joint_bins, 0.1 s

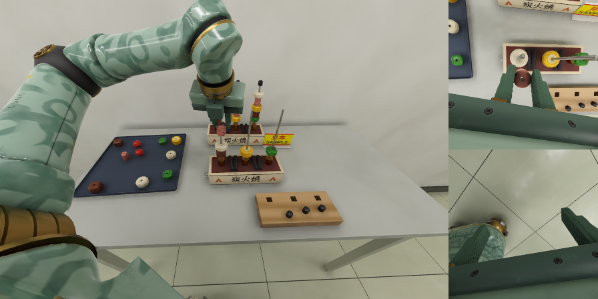R joints 19 63 -42 94 77 -72 44, 368 -434 597, 0 0 -100, 0 -100 0, 110. L joints 122 49 -85 122 -137 126 46, 485 223 1057, 36 14 -92, 35 -94 -1, 25. Torso joints 236. Base. Head 30 42. Camera 184 41 1276, 64 37 -67, 50 -87 0

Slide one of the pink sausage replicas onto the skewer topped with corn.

128 128 128 128 128 128 128 255 135 113 126 109 129 132 123 48 128 128 128 128 128 128
